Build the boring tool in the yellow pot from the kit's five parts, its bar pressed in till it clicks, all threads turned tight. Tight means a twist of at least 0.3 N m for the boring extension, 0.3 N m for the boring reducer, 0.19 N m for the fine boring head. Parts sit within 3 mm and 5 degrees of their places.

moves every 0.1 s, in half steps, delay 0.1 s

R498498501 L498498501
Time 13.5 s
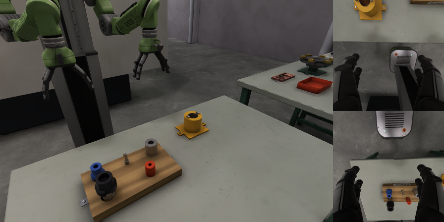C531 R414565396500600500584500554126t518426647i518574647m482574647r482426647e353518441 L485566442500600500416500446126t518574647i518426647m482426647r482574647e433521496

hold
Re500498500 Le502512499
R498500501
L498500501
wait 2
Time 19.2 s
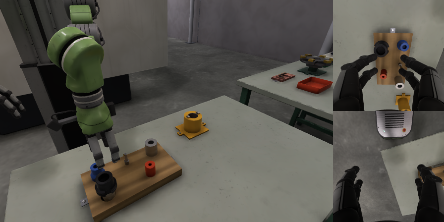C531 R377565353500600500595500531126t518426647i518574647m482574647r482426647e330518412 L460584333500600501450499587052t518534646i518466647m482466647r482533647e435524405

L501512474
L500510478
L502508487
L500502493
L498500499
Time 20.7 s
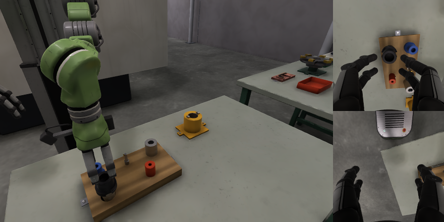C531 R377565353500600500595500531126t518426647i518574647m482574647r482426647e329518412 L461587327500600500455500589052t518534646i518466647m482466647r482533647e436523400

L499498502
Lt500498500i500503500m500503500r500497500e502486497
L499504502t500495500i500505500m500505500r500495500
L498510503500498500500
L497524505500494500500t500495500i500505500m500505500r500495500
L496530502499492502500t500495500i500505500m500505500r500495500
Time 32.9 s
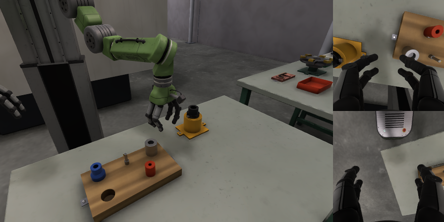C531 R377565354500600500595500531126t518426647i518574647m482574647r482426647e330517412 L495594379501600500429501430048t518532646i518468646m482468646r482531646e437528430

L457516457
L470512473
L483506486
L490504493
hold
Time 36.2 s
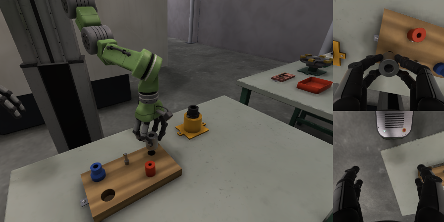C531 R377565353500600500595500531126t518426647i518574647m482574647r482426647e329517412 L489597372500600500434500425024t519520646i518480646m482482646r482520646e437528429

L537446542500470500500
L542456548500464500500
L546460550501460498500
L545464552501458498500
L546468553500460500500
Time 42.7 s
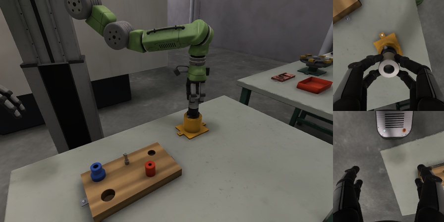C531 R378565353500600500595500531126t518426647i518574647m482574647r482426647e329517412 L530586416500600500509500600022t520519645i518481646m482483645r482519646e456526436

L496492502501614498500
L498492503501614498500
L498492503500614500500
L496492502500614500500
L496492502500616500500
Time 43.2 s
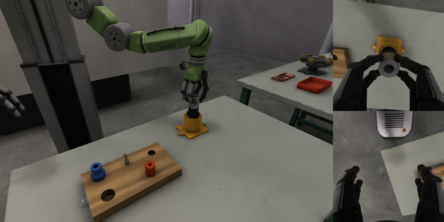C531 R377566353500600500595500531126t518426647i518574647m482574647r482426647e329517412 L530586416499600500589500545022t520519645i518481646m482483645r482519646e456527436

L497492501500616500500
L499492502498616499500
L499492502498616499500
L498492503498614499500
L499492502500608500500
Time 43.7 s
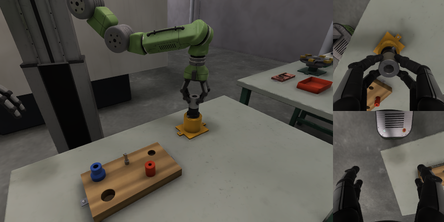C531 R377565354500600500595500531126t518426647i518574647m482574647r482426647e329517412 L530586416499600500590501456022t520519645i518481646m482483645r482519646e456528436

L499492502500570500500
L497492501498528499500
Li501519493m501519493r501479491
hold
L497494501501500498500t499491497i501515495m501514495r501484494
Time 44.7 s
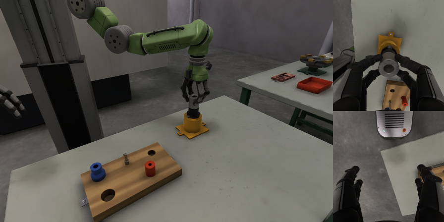C531 R377566353500600500595500531126t518426647i518574647m482574647r482426647e329517412 L530586416500600501566500425026t520521645i518479646m482480646r482521646e456529436

L499494502498454499500t499506500i500494500m500493500r500506500
L496496502500424500500i500493500m500492500r500507500
L496498502499398502500t499504501i500493500m500492500r500506500
L494500501499384502500i500497500m500496500
L497500501500382500500m500499500
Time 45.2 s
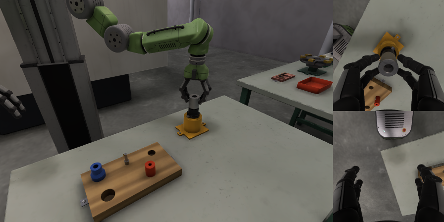C531 R377565354500600500595500531126t518426647i518574647m482574647r482426647e329517412 L530585416500600499599500486041t519528646i518471646m482471646r482528646e456528437

L497500501502382501500
L497498501500382500500t500501500
L497498501500382500500
L496498502500382500500
L498498503500382500500
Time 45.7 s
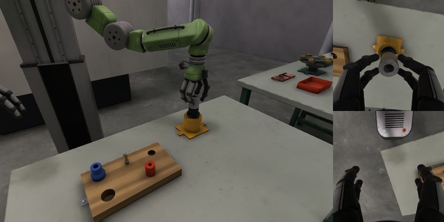C531 R377565354500600500595500531126t518426647i518574647m482574647r482426647e329517412 L530585416500600500562500578042t519529646i518471646m482471646r482529646e456525436

L496498502500382500500
L497498501500382500500
L498498499500382500500e500496500
L499498502500382500500
L499498502500382500500
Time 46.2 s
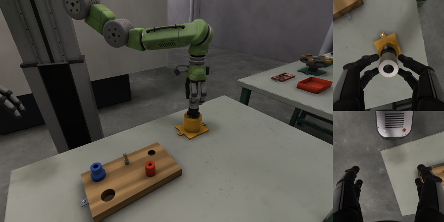C531 R377566354500600500595500531126t518426647i518574647m482574647r482426647e330517412 L530586416500600500464500593042t519529646i518471646m482471646r482529646e456523436

L497496501500382500500
L497498501501380498500
L497498501501382498500
L497498501498382499500
L499496502498382499500e500492500
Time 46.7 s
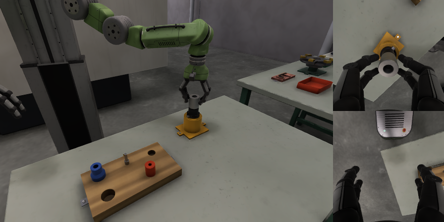C531 R377565354500600500595500531126t518426647i518574647m482574647r482426647e330517412 L530586416500600500401500515042t519529646i518471646m482471646r482529646e456520436

L498498503500382500500
L498498503500382500500
L497498501500382500500
L497498501500382500500
L497498501500382500500e500492500
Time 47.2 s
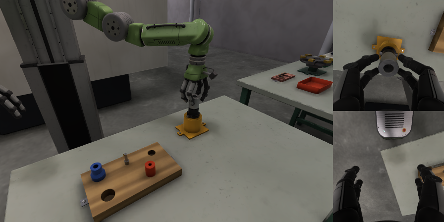C531 R377565354500600500595500531126t518426647i518574647m482574647r482426647e330517412 L530586416500600500437500422042t519529646i518471646m482471646r482529646e456517436

L497498501501380498500
L497498501501382498500
L497498501500382500500
L499498502500390500500
L499496502500428500500
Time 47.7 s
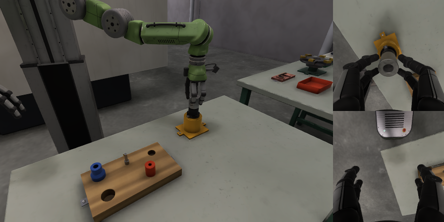C531 R377565354500600500595500531126t518426647i518574647m482574647r482426647e330517412 L530586416500600500535500406042t519529646i518471646m482471646r482529646e457514436

L499496502500470500500
L497498501
hold
Lt500498500i500502500m500502500r500498500
Lt500495500i500504500m500505500r500496500
L497498501498502499500i500504500
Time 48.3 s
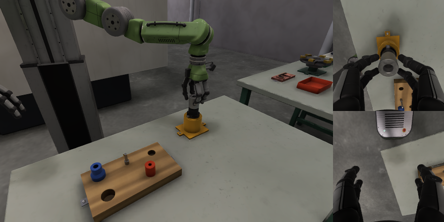C531 R377565354500600500595500531126t518426647i518574647m482574647r482426647e330517412 L530586416499600500547500412038t519527646i518473646m482473646r482527646e457513436

Lt500495500i500504500m500504500r500496500
L498498503501506498500t500495500i500504500m500504500r500496500
L498498503501522498500i500504500m500504500r500496500
L497498501500542500500t500498500i500504500m500504500r500496500
L497498501500572500500t499501500i500504500m500499500r500496500
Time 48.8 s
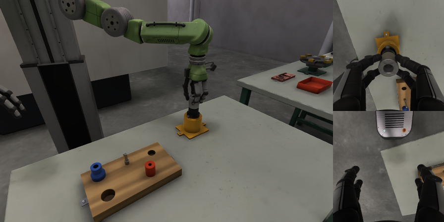C531 R377565354500600500595500531126t518426647i518574647m482574647r482426647e330517412 L530586416500600500532500405028t519521647i518478646m482478647r482522646e456514436

L497498501500600500500i500499500m500499500r500496500
L497498501500614500500t499497499i500503499m500504499r500498499
L497498501500618500500t500492498i500510497m500511497r500491497
L499498502500618500500t500487496i500517494m500517494r500485494
L499498502500620500500i500518494m500517494r500484494
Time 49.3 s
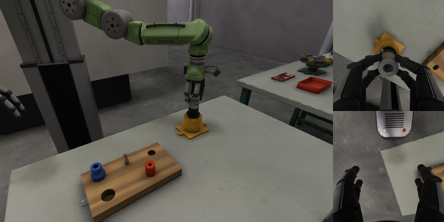C531 R377565354500600500595500531126t518426647i518574647m482574647r482426647e330517412 L530586416500600500441500419025t518520646i518479646m482479646r482520646e456517436

L499496502500618500500
L497496501500618500500
L497496501500618500500i500516495
L497496501500620500500
L497496501500618500500
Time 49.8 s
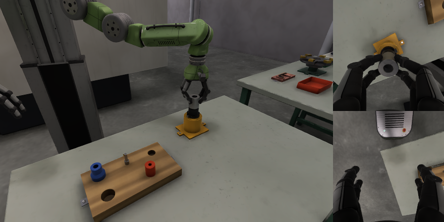C531 R378565354500600500595500531126t518426647i518574647m482574647r482426647e330517412 L530586416500600500401500511025t518520646i518479646m482480646r482520646e456519436

L497496501500618500500
L497496501500618500500
L497496501500620500500
L497496501500618500500
L497496501500618500500
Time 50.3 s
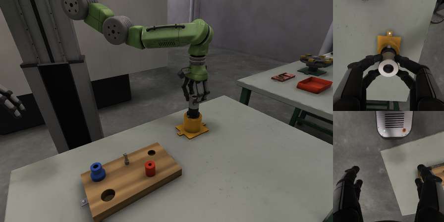C531 R378565354500600500595500531126t518426647i518574647m482574647r482426647e330517412 L530586416500600500460500592025t518520646i518479646m482480646r482520646e456522437

L497496501500618500500
L497496501500618500500
L497496501500618500500
L497496501500618500500
L497496501500620500500
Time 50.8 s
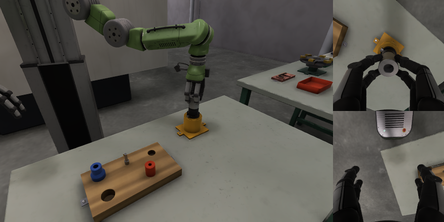C531 R377565354500600500595500531126t518426647i518574647m482574647r482426647e329517412 L531586416499600500559500581025t519520646i518479646m482480646r482520646e456524436

L496496502498620499500
L496496502498618499500
L496496502500618500500
L497496501501618498500
L497496501500618500500
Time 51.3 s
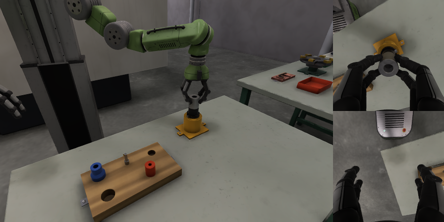C531 R377565353500600500595500531126t518426647i518574647m482574647r482426647e329517412 L530586416500600500599500489025t519520646i518479646m482480646r482520646e456526436

L497496501500618500500
L497496501500612500500
L497496501498572499500
L499494502498528499500
hold
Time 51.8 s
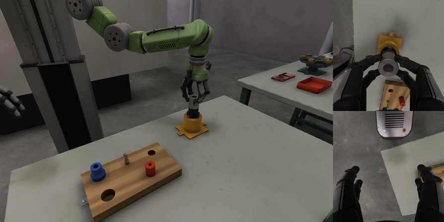C531 R377565354500600500595500531126t518426647i518574647m482574647r482426647e329517412 L530586416500600500566500425025t519520646i518479646m482480646r482520646e456527436

L497496501500500500500
Lt500491497i500512496m500511497r500489497
Lt500497499i500504499m500504499r500496499
Lt500501500i500499500m500499500r500501500
L497498501500498500500t500502500i500499500m500499500r500501500
L496498502500492500500t500502500i500499500m500498500r500502500
L496498502500474500500t500502500i500498500m500498500r500502500
L497500501500452500500t500506500i500494500m500495500r500506500
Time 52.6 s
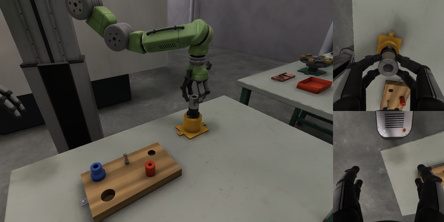C531 R377565354500600500595500531126t518426647i518574647m482574647r482426647e330517412 L530586416500600500569500428030t519523647i518477647m482478647r482522646e456527436

L499500502500422500500t500506500m500495500r500506500
L499498502500398500500
L498498503500384500500t500502500
L496498502500382500500m500499500
L497498501500382500500m500499500
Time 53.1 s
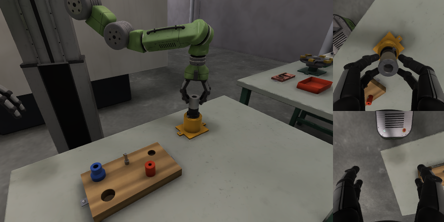C531 R377565354500600500595500531126t518426647i518574647m482574647r482426647e330517412 L530586416500600500600500500042t519529647i518472647m482473647r482528646e456525436

L497496501501382498500
L497498501501382498500
L497498501500382500500
L499498502498382499500
L499498502498382499500
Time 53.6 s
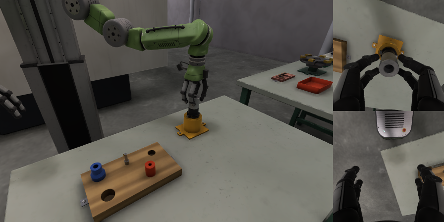C531 R377565354500600500595500531126t518426647i518574647m482574647r482426647e330517412 L530586416500600500550500586042t519529647i518471647m482472647r482528646e456522436

L496498502500382500500
L497496501500382500500
L497498501500382500500e501494498
L497498501500382500500
L499498502500382500500
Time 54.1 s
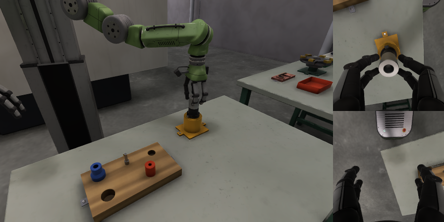C531 R377565354500600500595500531126t518426647i518574647m482574647r482426647e330518412 L530586416500600500450500587042t519529647i518471647m482472647r482528646e456520436

L499498502500382500500
L497498501498382499500
L496498502498382499500
L496498502500382500500
L499498502500382500500
